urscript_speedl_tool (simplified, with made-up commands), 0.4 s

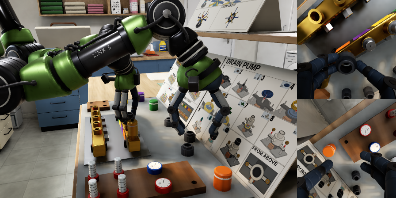R 100 214 473, 0 100 0, -97 0 24, 50, tips 0 -34 145, 12 33 147, -12 33 146. L -67 267 690, 1 100 -1, 44 0 90, 29, tips 0 24 145, 12 -22 146, -12 -22 147. Base. Camera 377, -1 30 95, 100 2 0

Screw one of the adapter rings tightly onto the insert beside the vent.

right: speedl(in_tool([0.000, 0.000, 0.000, 0.00, 0.00, 0.00]), a=5)
right: rq_move(154)
right: set_thumb([0.000, 0.000, 0.000])
right: set_index([0.000, 0.000, 0.000])
right: set_middle([0.000, 0.000, 0.000])
left: speedl(in_tool([-0.001, -0.002, 0.035, 0.01, 0.01, 0.37]), a=5)
left: rq_move(227)
left: set_thumb([0.000, 0.000, 0.000])
left: set_index([0.000, 0.000, 0.000])
left: set_middle([0.000, 0.000, 0.000])
set_base([0.000, 0.000, 0.000])
